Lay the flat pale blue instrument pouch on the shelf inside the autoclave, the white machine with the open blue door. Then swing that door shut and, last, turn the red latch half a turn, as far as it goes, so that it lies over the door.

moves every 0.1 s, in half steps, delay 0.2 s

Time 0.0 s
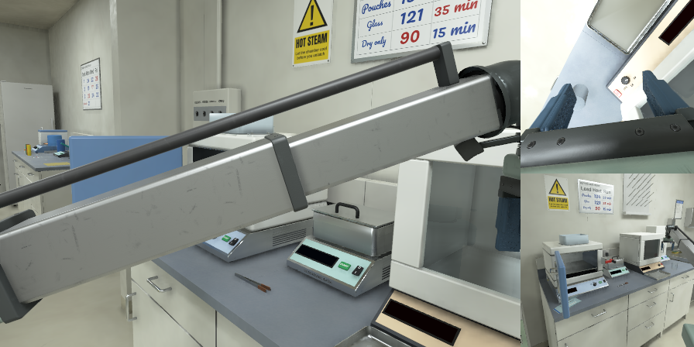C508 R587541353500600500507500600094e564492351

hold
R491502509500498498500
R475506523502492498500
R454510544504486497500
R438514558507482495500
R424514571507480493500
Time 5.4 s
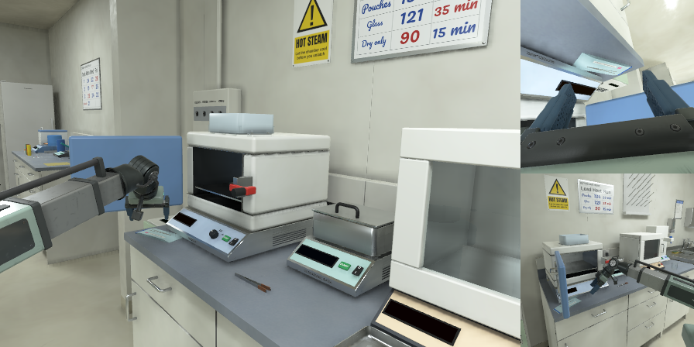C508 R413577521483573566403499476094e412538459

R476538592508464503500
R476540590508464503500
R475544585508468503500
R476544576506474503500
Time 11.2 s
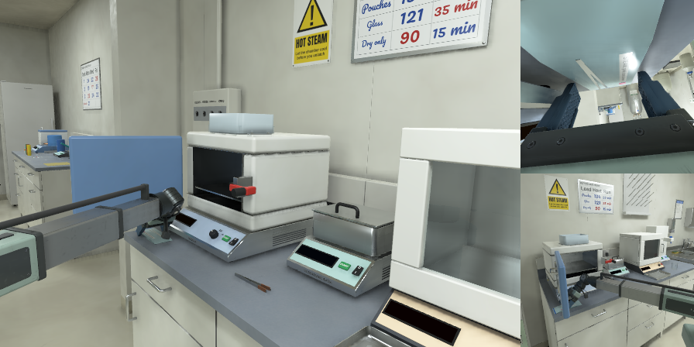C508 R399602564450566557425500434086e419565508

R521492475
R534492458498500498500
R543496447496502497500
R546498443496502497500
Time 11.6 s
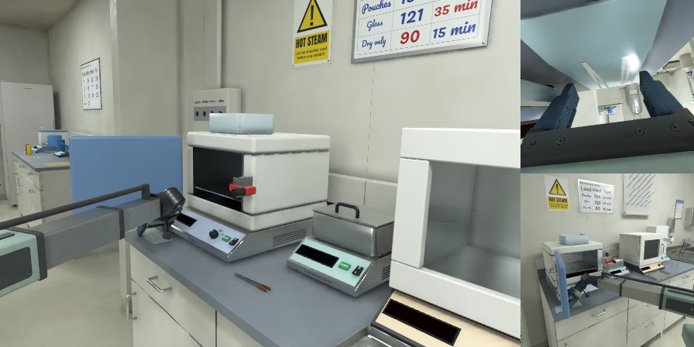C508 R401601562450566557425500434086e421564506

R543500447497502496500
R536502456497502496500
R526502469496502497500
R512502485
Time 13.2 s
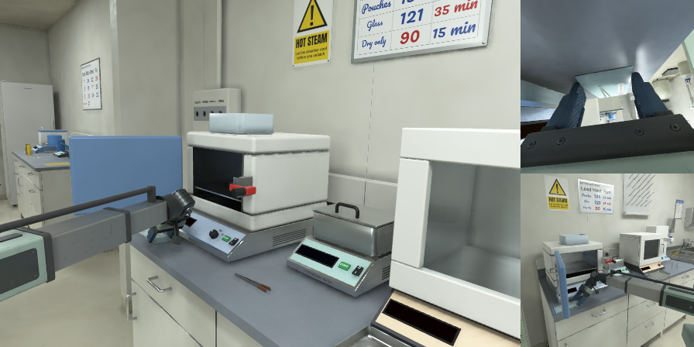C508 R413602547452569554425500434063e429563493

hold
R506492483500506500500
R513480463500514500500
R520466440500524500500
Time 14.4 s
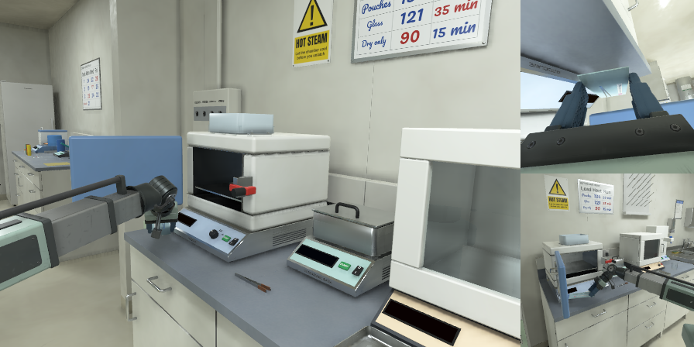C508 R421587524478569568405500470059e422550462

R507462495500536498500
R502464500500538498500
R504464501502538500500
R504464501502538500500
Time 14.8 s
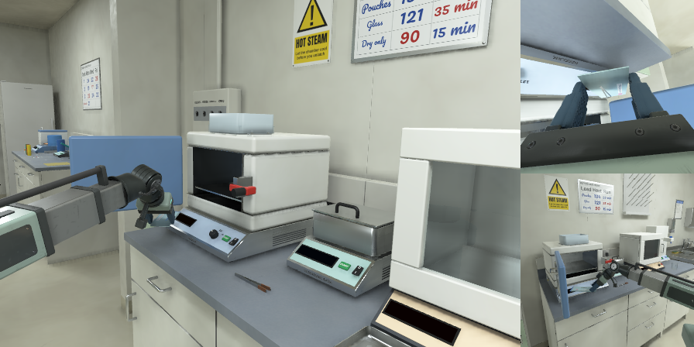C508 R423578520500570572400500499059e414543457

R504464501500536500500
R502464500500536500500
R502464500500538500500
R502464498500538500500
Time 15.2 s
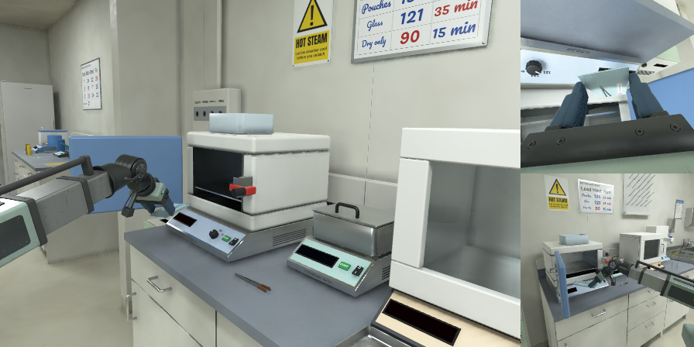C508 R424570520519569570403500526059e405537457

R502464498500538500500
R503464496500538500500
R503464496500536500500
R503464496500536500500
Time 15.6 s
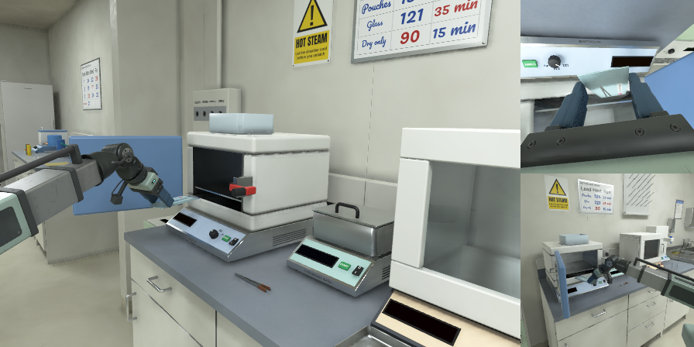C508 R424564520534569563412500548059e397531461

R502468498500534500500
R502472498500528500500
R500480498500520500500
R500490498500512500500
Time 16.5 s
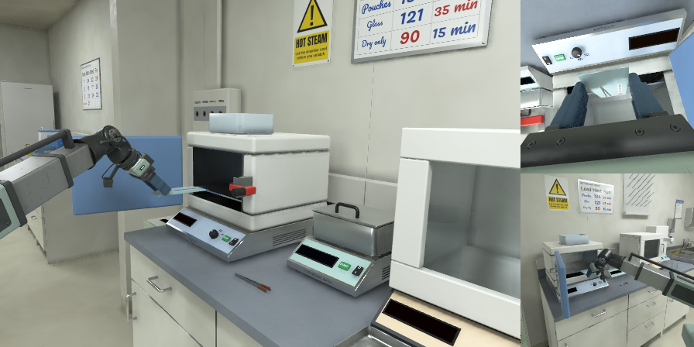C508 R425554519554570547434500575059e388522469

R554504549
R567504559
R576506568
R581506571
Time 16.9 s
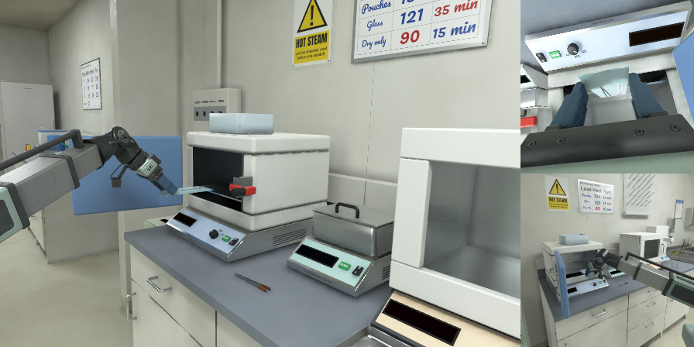C508 R431555524554570547434500575059e394522474

R581506573
R581506573
R576506568
R573506562
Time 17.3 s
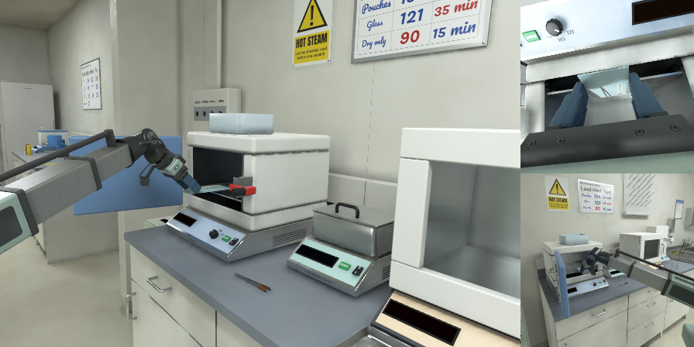C508 R445556537554570547434500575059e408523489

R565506555
R554504549
R545504540
R540504535
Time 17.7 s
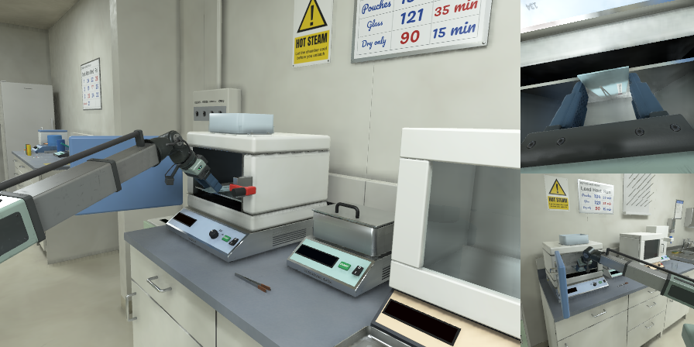C508 R461557551554570547434500575059e422523502

R529508526
R520512517
R511512508
R504506503500502500527
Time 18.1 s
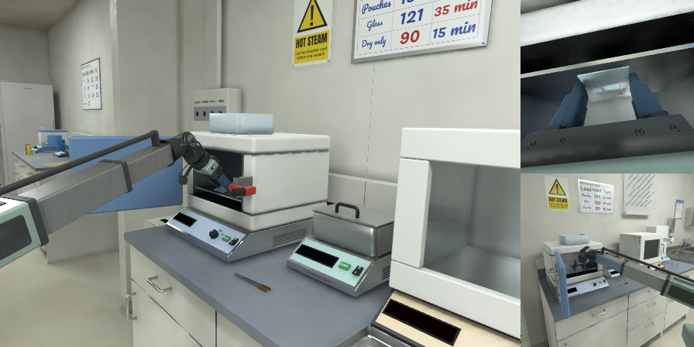C508 R470558559554570547434500575059e430524510

hold
hold
hold
hold
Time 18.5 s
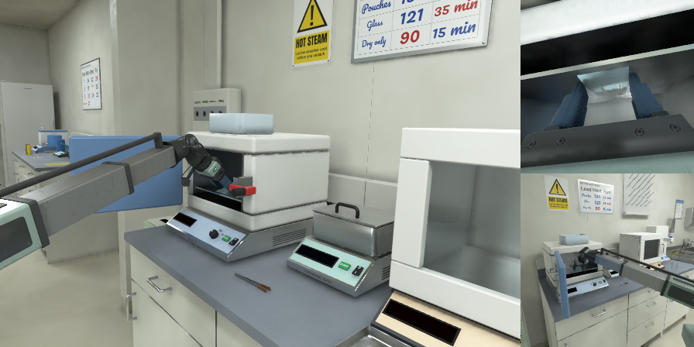C508 R472560561554570547435500576059e431525511

hold
hold
hold
hold
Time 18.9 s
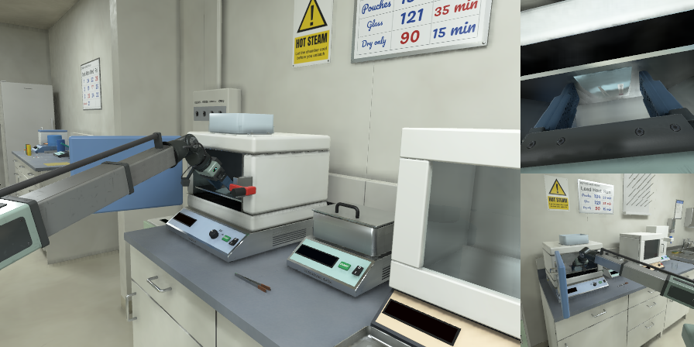C508 R471560560554570547435500576086e431525511

hold
R484496486
R466492469
R442486450
R427484440500498500460
R412476434498498502460
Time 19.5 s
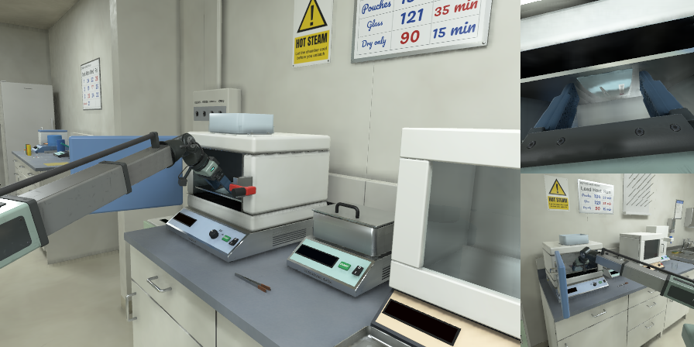C508 R468559558554570547435500576086e428525508

R409472438498498502460
R405466443496498503500
R406462447495496505460
R401456455493496507460
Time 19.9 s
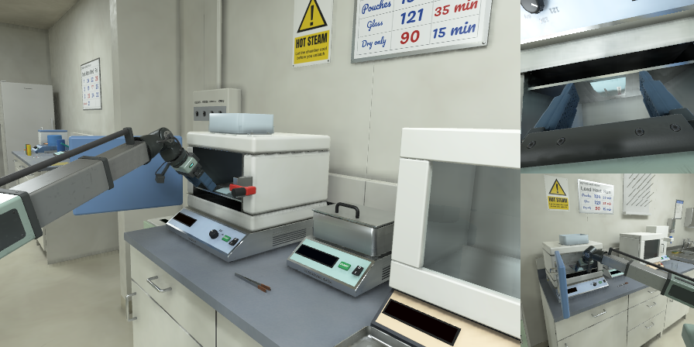C508 R454555546553570547434500575086e413521495

R400452465491496509460
R400446479491494511460
R399440487488494513460
R400438495486494514463
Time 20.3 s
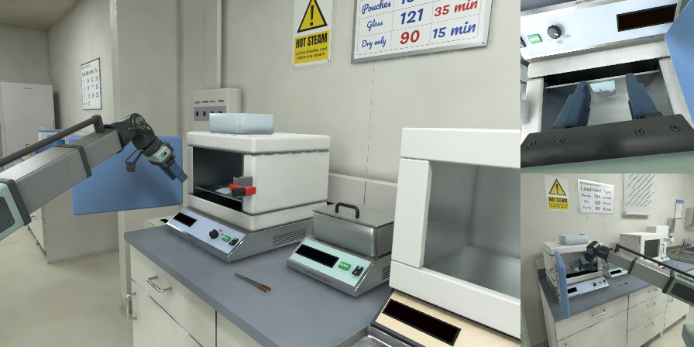C508 R434547536550574545432500574051e397511487

R401436501484492514500
R403434503484492514500
R404436506486494514500
R400434505486494514500
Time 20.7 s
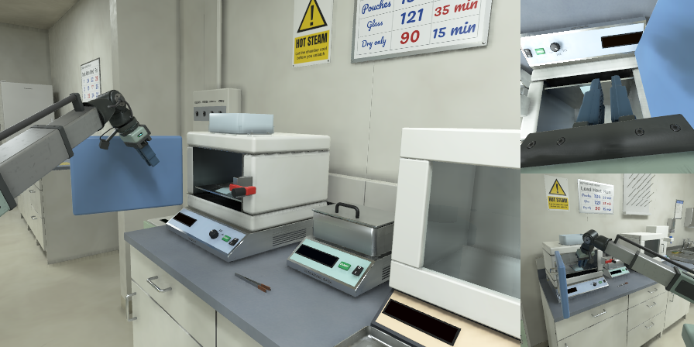C508 R414535533541582541429500571015e384496488

R402434505486492514500
R402436507484492514500
R406438512486494514500
R410448527486494512500
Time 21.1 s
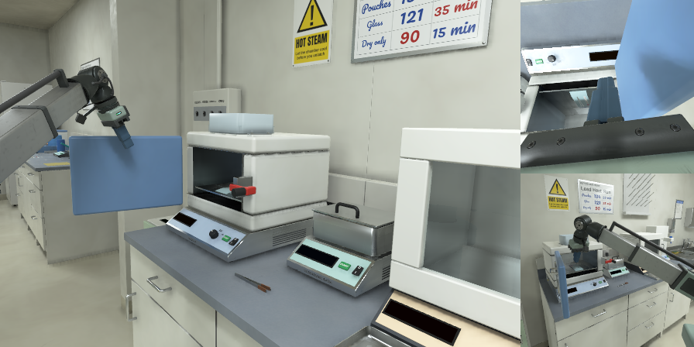C508 R391520534530590533425500566000e372480493

R418462542489494511500
R430478557491494509500
R443490563493496507500
R453504564493496505500
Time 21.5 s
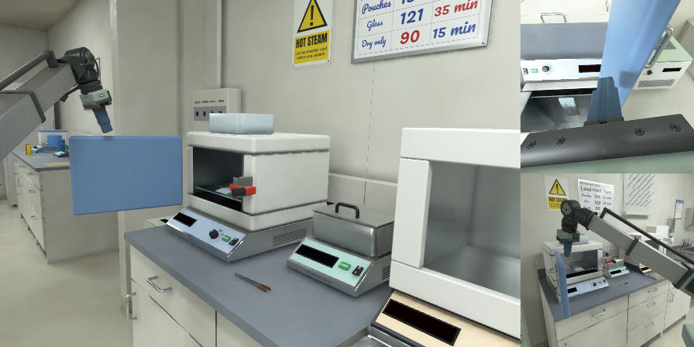C508 R373509539521595525422500563000e360468503

R458516561496496503500
R474536541497498504500
R487550519
R497554504
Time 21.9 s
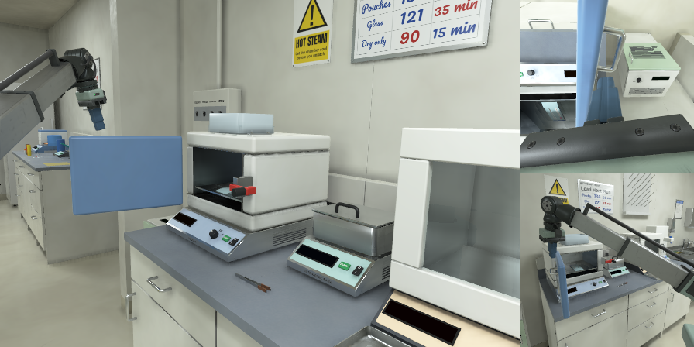C508 R362509552517596521420500561000e353466518

R498544500
R500528500
hold
hold
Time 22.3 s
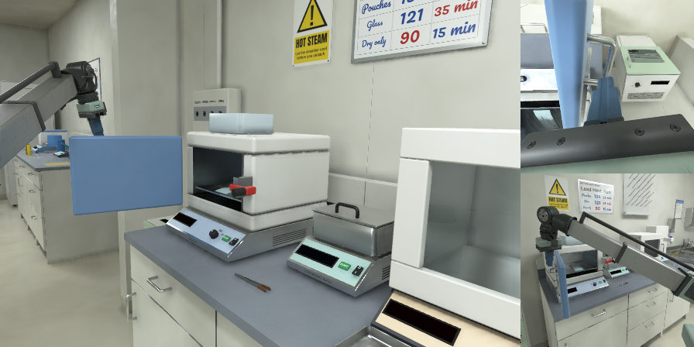C508 R361518554515597521420500560000e352475520

hold
R508500485500500498500
R518500468503500496500
R526498453507502495500
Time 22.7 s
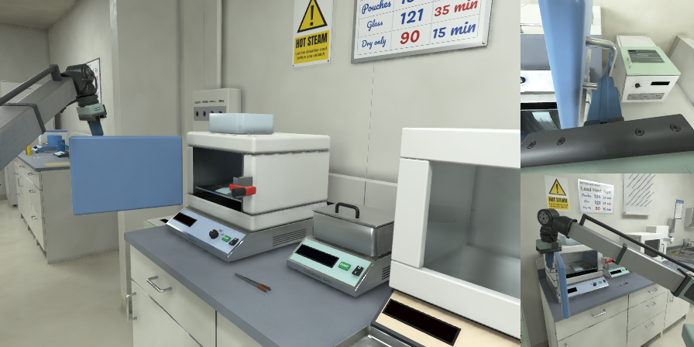C508 R361520554515597521420500560000e352476520

R532498444509502495500
R539498436509504493500
R549500432511504489500
R555498431514504488500
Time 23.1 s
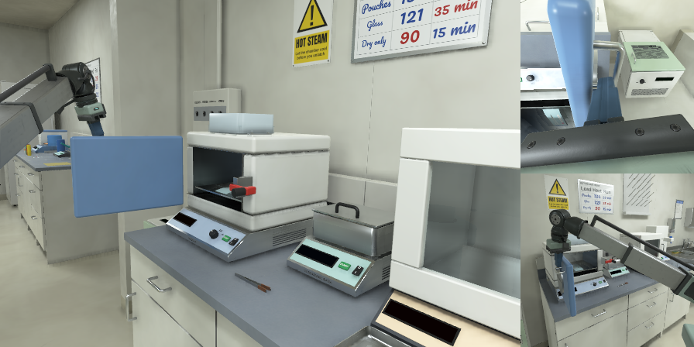C508 R365520545518595525421500561000e355477509

R562498429514504488500
R565498436513504490500
R568498442513506490500
R572496447514506488500
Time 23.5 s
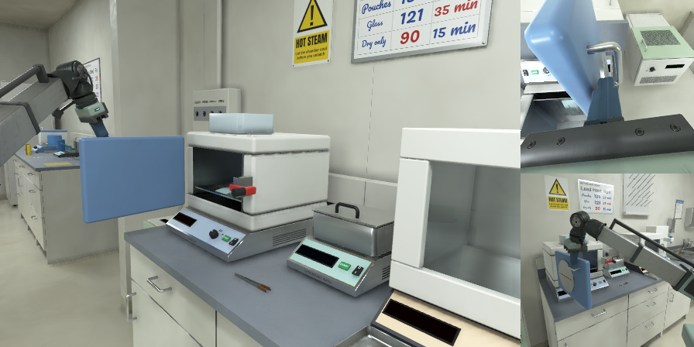C508 R376520531526591532423500563000e360480491

R577498450514506486500
R580500456514504486500
R584500461514504488500
R587500465514504488500
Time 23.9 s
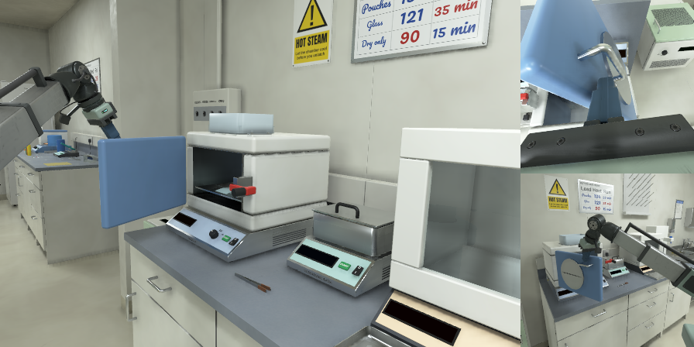C508 R393519519536584541425500566000e369483476

R588500471514506486500
R592502478514506486500
R591502484514504488500
R592502492512504487500
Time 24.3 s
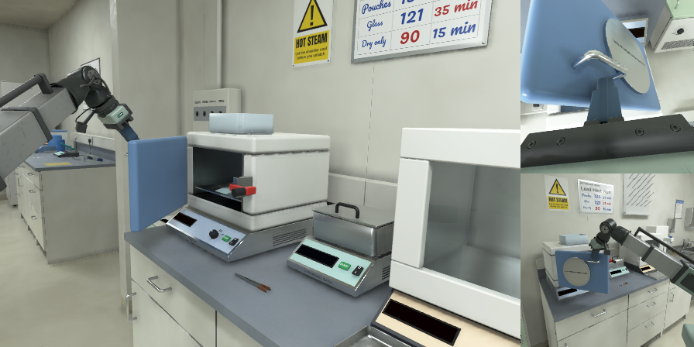C508 R409519513543577547427500568000e380488465

R593502496512506487500
R594502504512506485500
R590500508512504487500
R587502515512504487500
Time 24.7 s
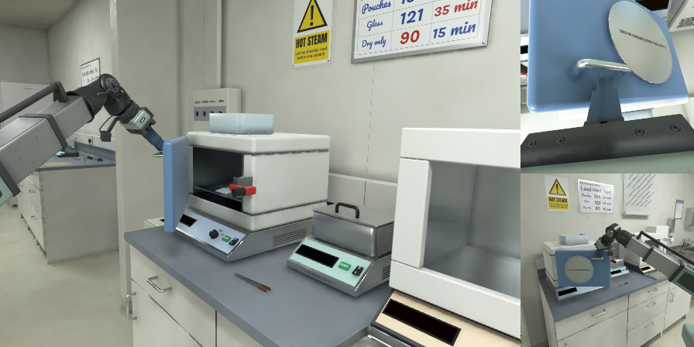C508 R430520511552567552430500571000e392493460

R586500519512504487500
R574500522511504489500
R566502523509504491500
R555502523507504491500
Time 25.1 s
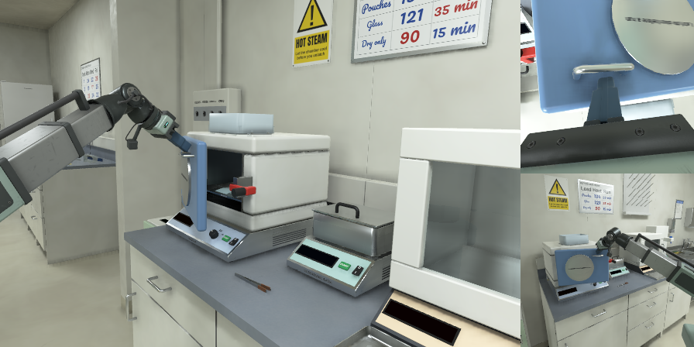C508 R448520514559558556431500573000e404497461

R547500522507502491500
R542500520507502493500
R538500519505502495500
R530500518505502495500
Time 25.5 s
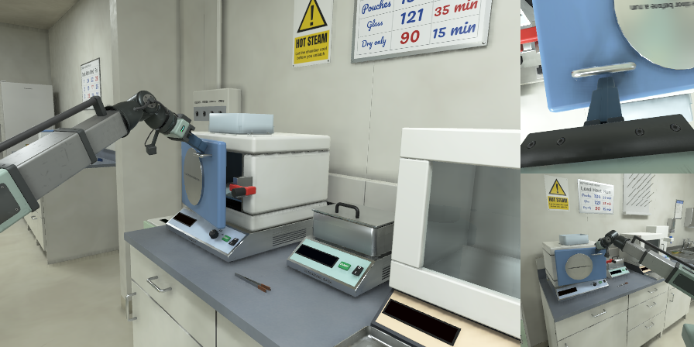C508 R459520519564551558433500574000e412501465

R526500516
R524500515503502496500
R522500515503502496500
R519500513
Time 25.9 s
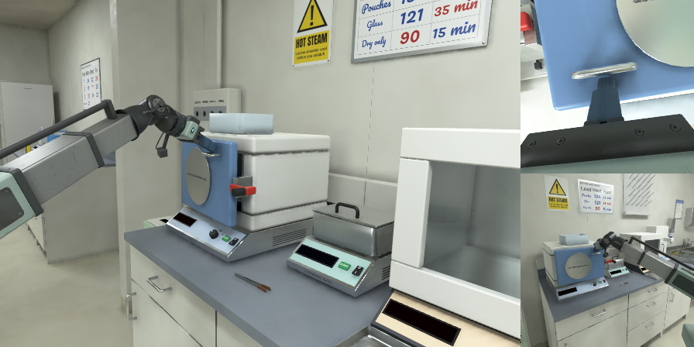C508 R465520522566548558434500575000e417503468

R517500510503500496500
R515500510503500496500
R513500510
R507500507
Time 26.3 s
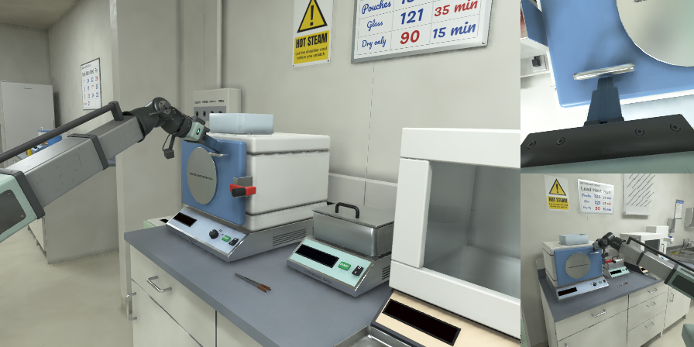C508 R469520525567545559434500575000e420504470

hold
R500500500
hold
R499498496502500500540
R490494483502500500540
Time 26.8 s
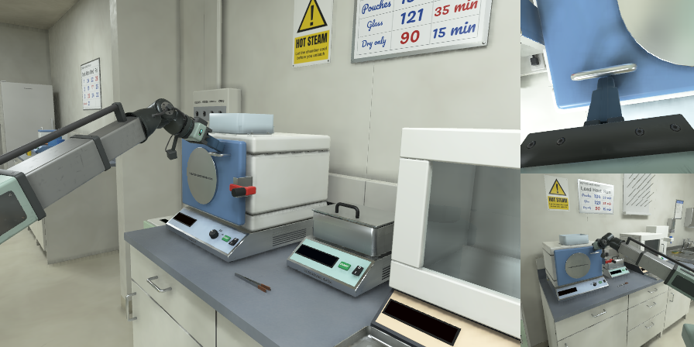C508 R470520526568544559434500575000e421504472

R481488463500500498540
R472484438500500498540
R470490419502500498540
R480510407504500497536
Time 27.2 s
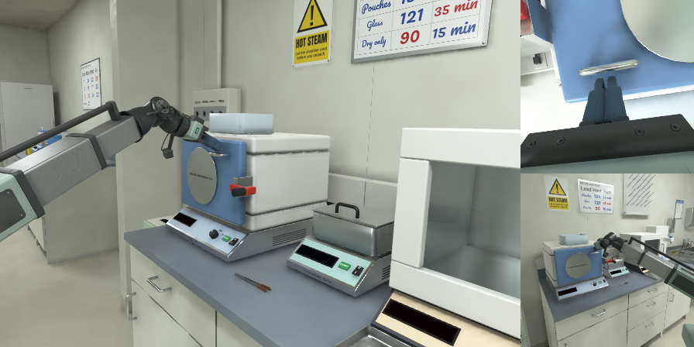C508 R468519521568543559434500575010e420504468

R496534409505500495500
R513558415505500495500
R526572425505500495500
R531578429505500495500
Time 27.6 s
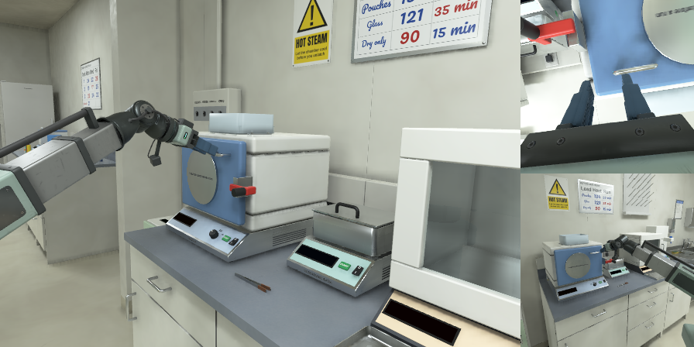C508 R465522503569540560434500575046e415508450

R531578429505502493500
R531576431505502493500
R535574436505500495500
R543560461504500497500
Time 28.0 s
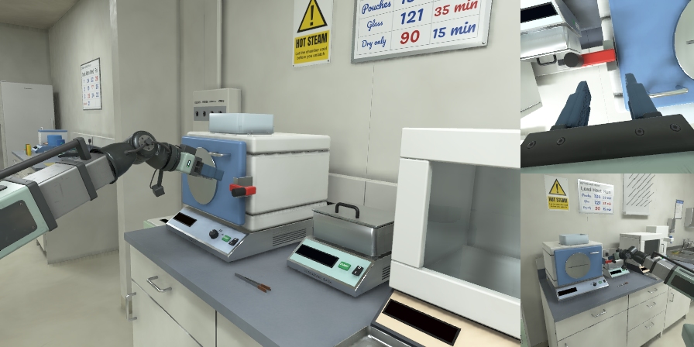C508 R471538488571534561435500576050e418524435

R552544491
R550522519
R547508528
R536500531
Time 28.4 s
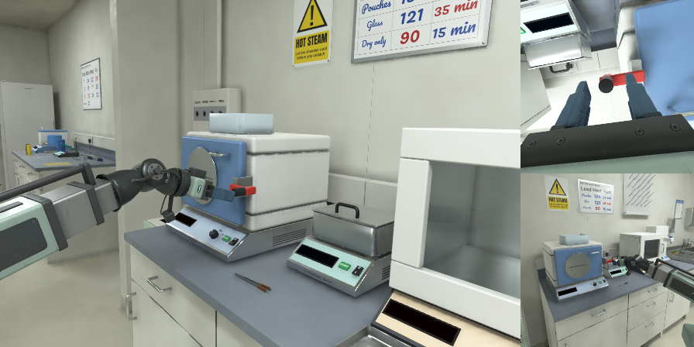C508 R480549482572531562434499576050e423537427

R529500526
R516500516500500498500
R505500505
R500500498500500500500
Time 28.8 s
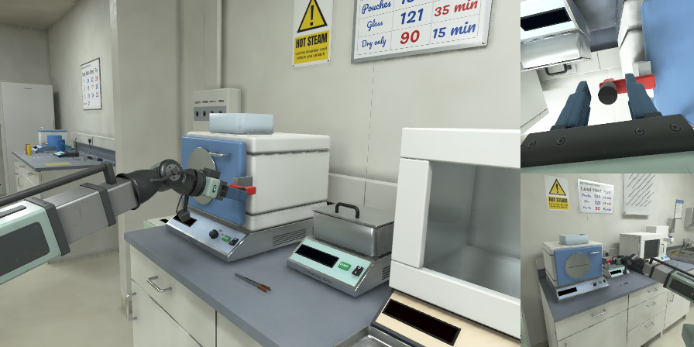C508 R487549488572531562435500576050e431537433

R500500498500500500472
R500500500
hold
hold
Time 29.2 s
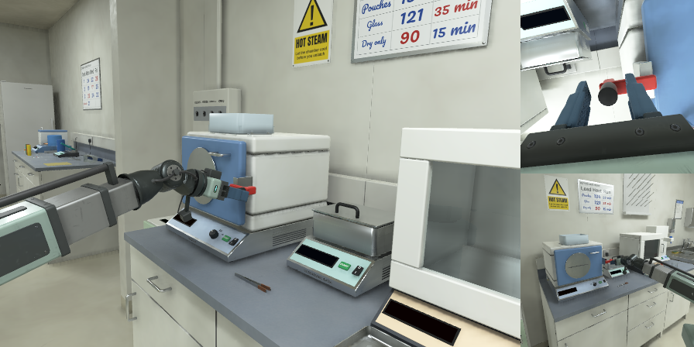C508 R488549488572531562434500576050e432538433

hold
hold
hold
hold
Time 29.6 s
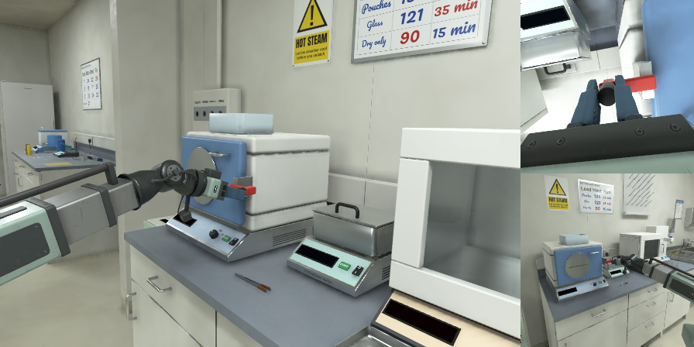C508 R488549488572531562435500576024e432538433

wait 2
R500510500
R500520502
R496532503
R493540509
R486544516
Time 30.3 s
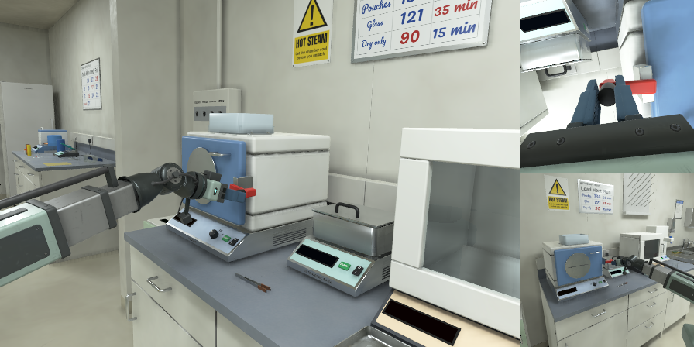C508 R488552488572531562435500576024e432539433

R479544523
R472540533
R469530536
R464518542
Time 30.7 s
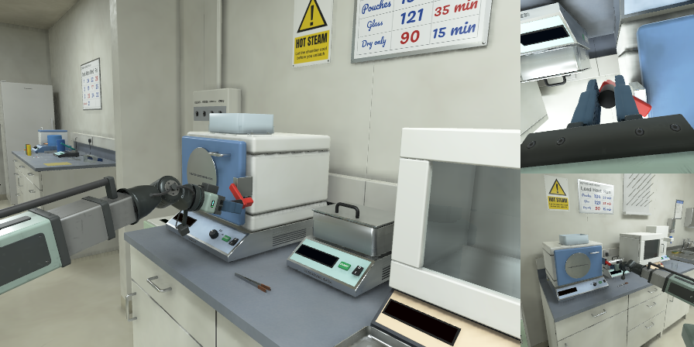C508 R485560491572531562435500576024e430546435

R462508543
R462500543
R464492542
R465482540
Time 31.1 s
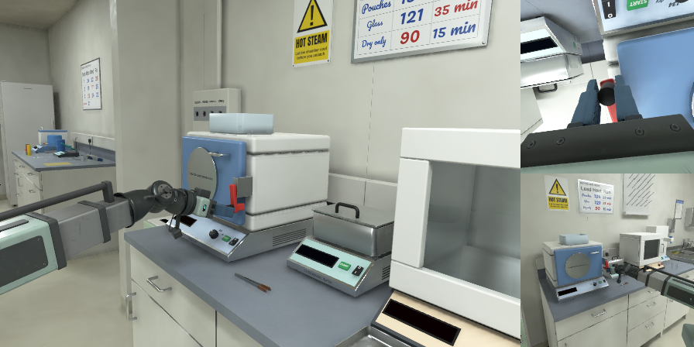C508 R478564499572531562435500576024e424550442

R469476536
R471468535
R476460529
R481456522
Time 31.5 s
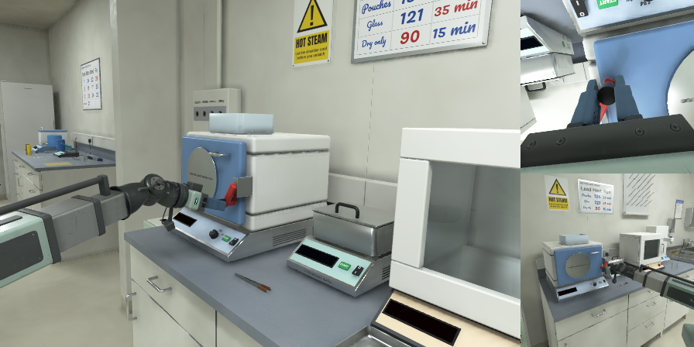C508 R472561507572531562435500576024e419548449

R486454516
R491460509
R495468505
R497474504
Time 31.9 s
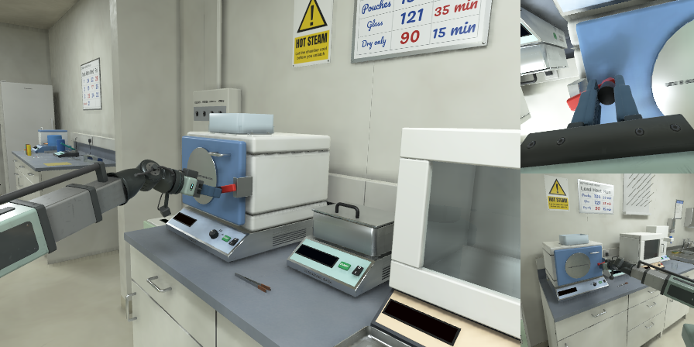C508 R468552511572531562435500576024e416540453

R498482502
R498486502
hold
R498490502
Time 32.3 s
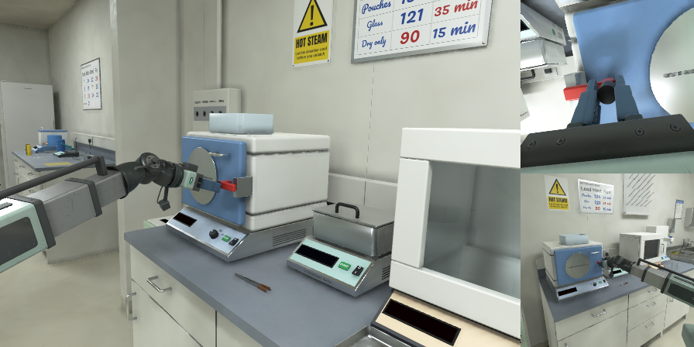C508 R468549511572532562435500576024e416536454

hold
R500500500500500500500
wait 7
R500500500500500500514
hold
hold
hold
